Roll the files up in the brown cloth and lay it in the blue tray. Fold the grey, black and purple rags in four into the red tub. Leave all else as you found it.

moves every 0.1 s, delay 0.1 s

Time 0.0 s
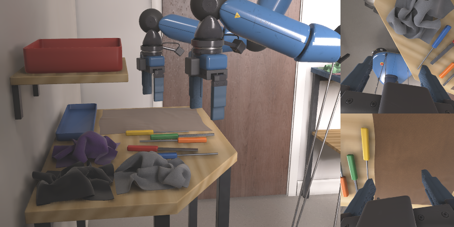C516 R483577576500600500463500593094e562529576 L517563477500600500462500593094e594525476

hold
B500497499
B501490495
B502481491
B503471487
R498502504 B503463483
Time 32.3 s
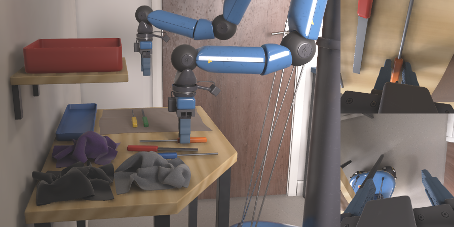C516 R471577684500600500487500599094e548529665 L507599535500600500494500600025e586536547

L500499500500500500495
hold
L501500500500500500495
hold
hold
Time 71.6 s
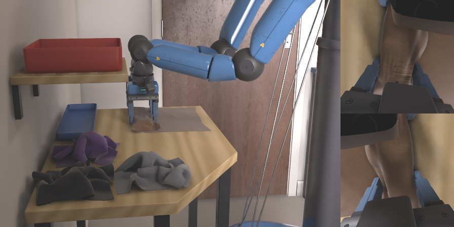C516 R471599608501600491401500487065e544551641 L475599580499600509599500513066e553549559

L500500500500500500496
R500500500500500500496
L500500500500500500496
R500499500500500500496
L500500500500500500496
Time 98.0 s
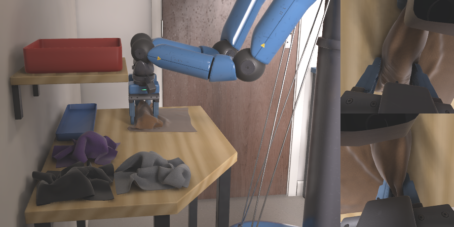C516 R473598608501600491401500487024e546551642 L476599580498600509599500513063e554549558

hold
L500501500500500500497
hold
L500500500500500500497
hold
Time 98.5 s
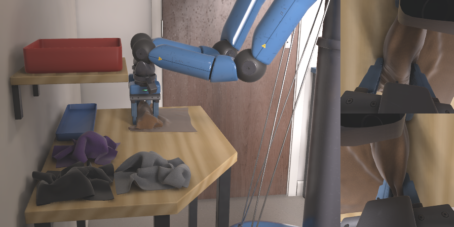C516 R473598608501600491401500487024e546551642 L476599580498600509599501513057e555549558

L500500500500500499497
hold
L499501500500499500497
hold
L500500500500500500497
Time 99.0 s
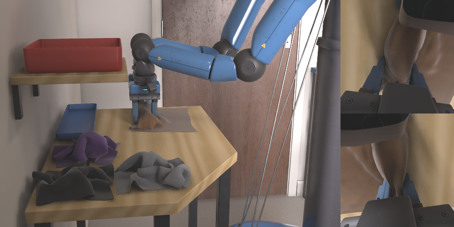C516 R473598608501600491401500487024e546551642 L476599581499600509599500513049e554549558

hold
L500501500500500500497
hold
L500501500500500499497
hold
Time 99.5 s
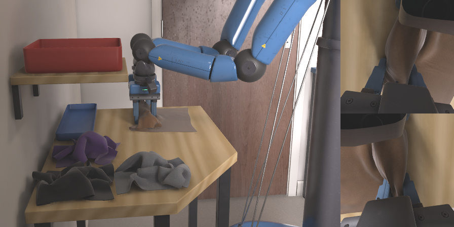C516 R473598608501600491401500487024e546551642 L476599581498600509599501513044e555549558

L500500500500500500497
hold
hold
hold
hold
R500502500500500504500 L500500500499500503500
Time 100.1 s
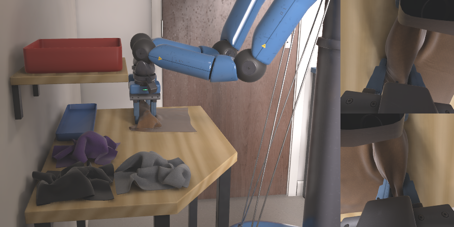C516 R473598608501600491401500487024e546551642 L476599581498600509599501513042e555549558

R499501500499500508500 L499499500499500508500
R498499500499500512500 L499498500499500512500
R498498500499500516500 L499497500498500514500
R498496500498500517500 L499496500498500516500
R498495500498500517500 L499495499498500516500
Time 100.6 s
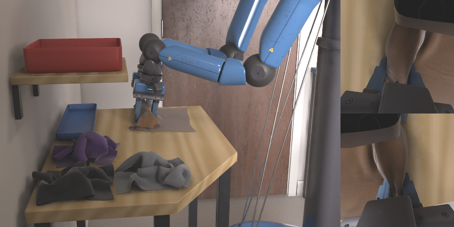C516 R472598608484598490402483487023e554555644 L475598581481598506598518513042e563553558

R498495500498501517500 L499495499498500516500
R498496501498501517500 L499496500498500516500
R499496500498500517500 L499496500497500516500
R499495500497500517500 L499496499497500516500
R498495500497500516500 L499496500498500516500
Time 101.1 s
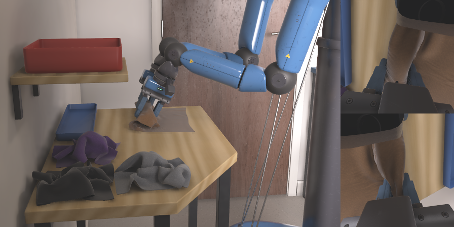C516 R472595608455588486412453488023e569559649 L475596580452588502587548512042e578558555

R498496500498500516500 L499497500498500516500
R498496500498501517500 L499497499498500516500
R498496500497501517500 L499497499498500516500
R499497500498500517500 L499497500498500516500
R499497501498500517500 L499498499498500516500
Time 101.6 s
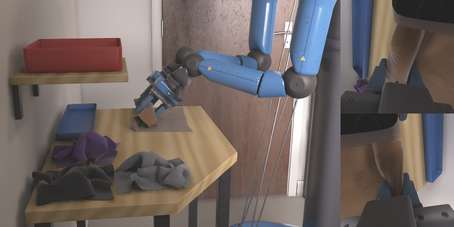C516 R471593608430569482431428491023e582560655 L474594580427568499568573509041e591560552

R498497501497501517500 L499498499498500516500
R498497500498501516500 L499499499498500515500
R499497500498500513500 L499499499498500513500
R499498500498500510500 L500499500498500509500
R500499500499500506500 L500500501499500505500
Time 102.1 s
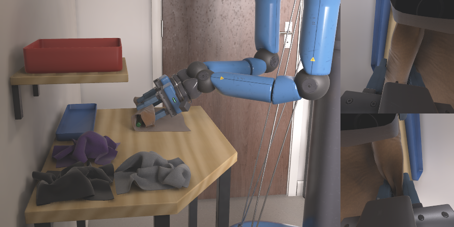C516 R470592608413545480455411494023e590560660 L473592580410544497544590506041e598560549

hold
hold
L501500500500500499497
hold
L500500500500500500500
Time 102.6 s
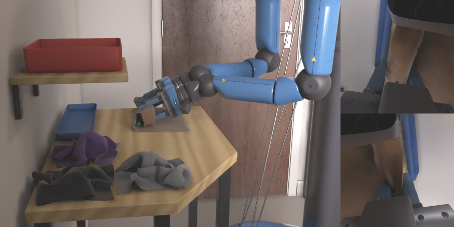C516 R470592608411541480459409494023e591560660 L473592580409540497540591505041e599560548

hold
hold
hold
hold
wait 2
R499497500499500500516
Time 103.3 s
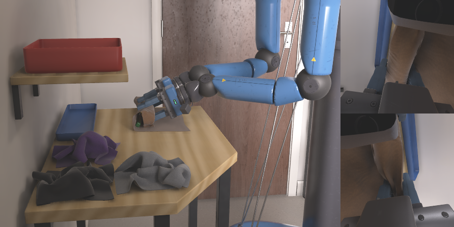C516 R470592608411541480459409494023e591560660 L473592580408540497540592506040e599560548

R498496500
hold
R500497500
R505496501 L501500500500500500497
R510496501500500500505 L500499500500500500500
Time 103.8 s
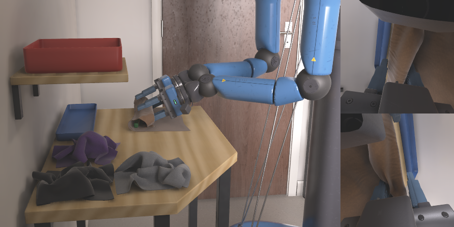C516 R470590608411541480459409495039e590560660 L473593580408540497540591506038e599560548

R515494502500500499500
R519492503501500497512
R519491503501500493500 L500499500500500500497
R516491502501500489511
R510493501502500486500 L500500500500500500497
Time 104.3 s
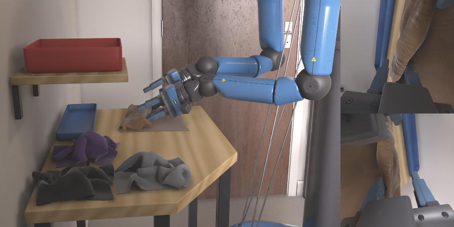C516 R479586609414548480452412494063e596559664 L473592580409540497540591506033e599560548

R503496500
R500499499500500497500 L500500500500500500497
R500501500
L501499500500500500497
hold
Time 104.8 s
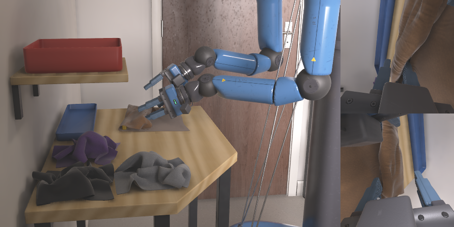C516 R480585609420557481443418493067e594560663 L473592580409540497540591506024e599560548

L500500500500500500497
hold
L500500500500500500497
hold
L500499500500500500497
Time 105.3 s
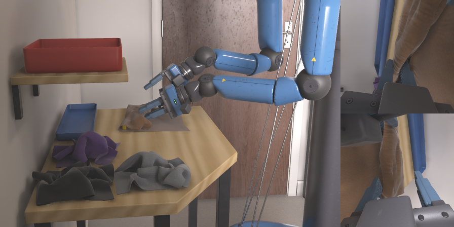C516 R480585609420557481443418493067e594560663 L473592580409540497540591506019e599560548

hold
L500500500500500500497
hold
L500500500500500500497
hold
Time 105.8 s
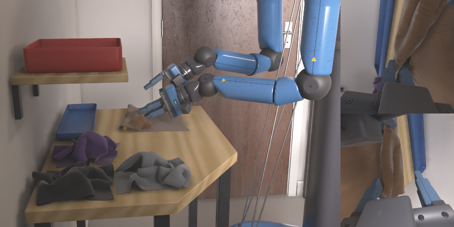C516 R480585609420557481443418493067e594560663 L473592580409540497540591506010e599560548

L500499500500500500497
hold
L500500500500500500497
hold
hold
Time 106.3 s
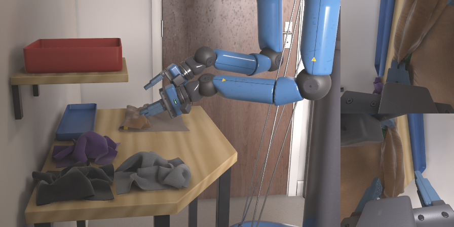C516 R480585609420557481443418493067e594559663 L473592580409540497540591506002e599560548

L501500500500500500507
hold
L500500500
hold
hold
hold
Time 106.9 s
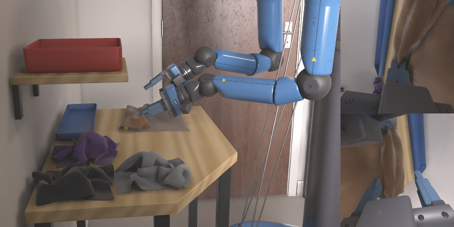C516 R480585609420557481443418493067e594560663 L473592580409540497540591505002e599560548

hold
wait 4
R502500501501500497494 L502501500501500494504
R505501503502501494500 L505503500502500488500
R508502504502501492500 L505504500502500486500
R510502505503501490500 L503504501501500488518
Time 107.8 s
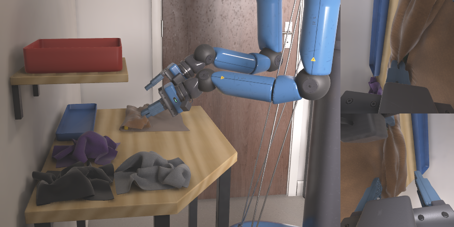C516 R482586610424562483438422492067e594560663 L474593580414551497550586507002e598560549

R510502506503502488500 L502503501501501492500
R510502506503502488494 L501501500
R511502506503501488500 L501499500500500499500
R511502505503501488494 L503498500500500498517
R511502505504502488500 L507497501500500497500
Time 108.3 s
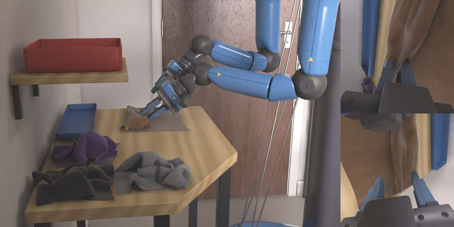C516 R488587613439578488422438490049e591560660 L475594580419559499559580508022e596560549

R511502506504502488494 L510495501500500496504
R510503505503501488500 L514493501501500495500
R510505504502501488494 L518492501501499493500
R510506503502500488500 L518494499500499489500
R510507503502500487494 L517496496500499486500
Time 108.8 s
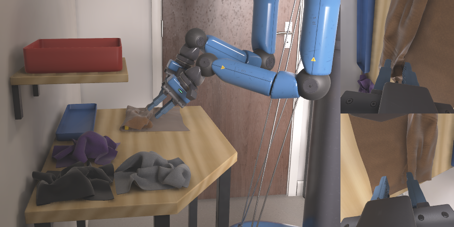C516 R494589616458591494410458489037e585560657 L483591581426568499567573509026e598560549

R510507503502500487500 L515498495500498485500
R510507503502500488495 L514499495499498485500
R509507503502500488500 L514499494499499485500
R509507503501500488500 L515498494500499486500
R508505502501500490500 L515499494500498486500
